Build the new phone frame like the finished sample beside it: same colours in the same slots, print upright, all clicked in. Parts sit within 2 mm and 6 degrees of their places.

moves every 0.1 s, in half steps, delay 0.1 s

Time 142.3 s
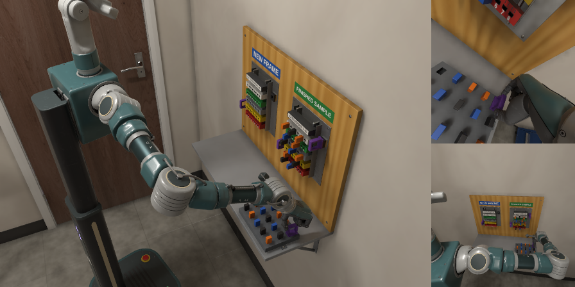C538 R558757458493600497592508539019t515523624i515571625m507544571r490540563l479539557e468676421

Rm500500497r500500497l500500498
Rm500500497r500500497l500500498
hold
R496496501m500500497r500501497l500501498
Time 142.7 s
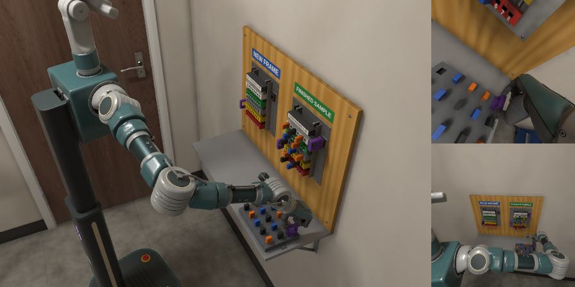C538 R558757458493600497592508539019t515523624i515570625m507544567r490540560l479539554e468676421

R496486501
R494474501m500500497l500501498
R493472504501504496500
R493472504500508490500m500501498r499501499l500501499
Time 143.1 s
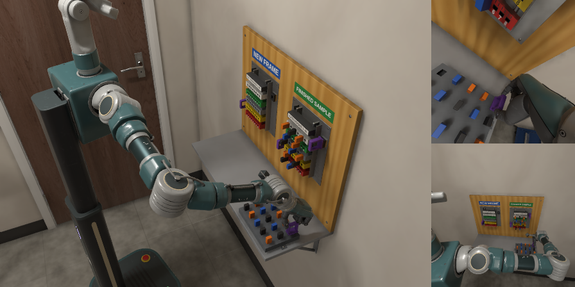C538 R558754459493600497592507539019t515523624i515570626m507544564r491541557l479540552e466677421

R491472506498514482500
R488468511498518474500
R484466518499520469500r500502499l500501499
R479464524498522467500
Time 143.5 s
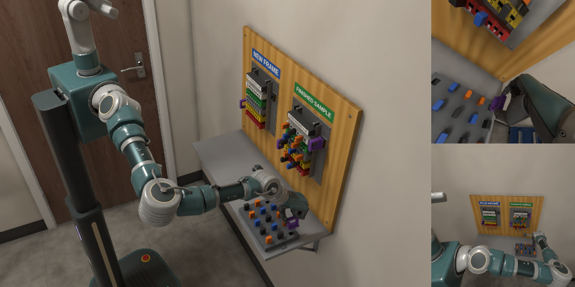C538 R557748460508600496596494528019t515523624i515570626m507545563r490542557l478541551e459682418

R476462530496520466500
R474462537496518466500e455564511
R471462544496518466500e459566518
R466460549496516466500
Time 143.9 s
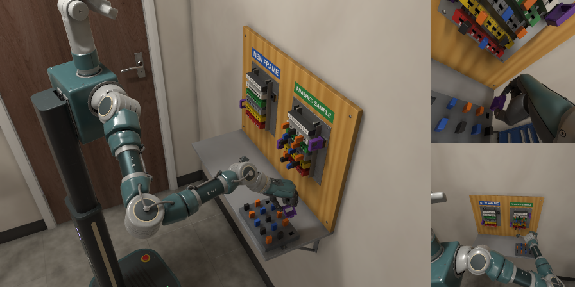C538 R553740466531595491594471515019t515523624i515570626m507545563r490543556l478542551e447695418

R462456556496514464500
R460456563495512462500
R458452572495510462500e476570545
R457450578495508462500e483562549
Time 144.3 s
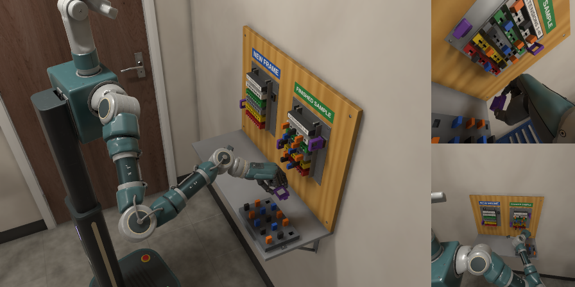C538 R545730478553583484585447506019t515523624i515570626m507545563r490543556l478542551e439712426

R456448582496504464500e488560554
R455448587496502464500e491558558
R457448588496498464500e497550556
R462448591498494466500e500542553
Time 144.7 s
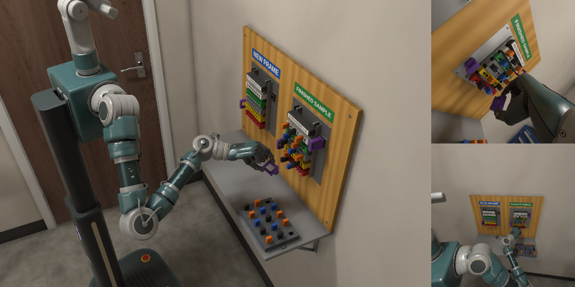C538 R537719496573566480568427506019t515523624i515570626m507545563r490543556l478542551e436725437

R466450590498490467500e506536550
R468448592500488467500e511528547
R474448590503484468500e516522541
R480450589503478470500e522514534
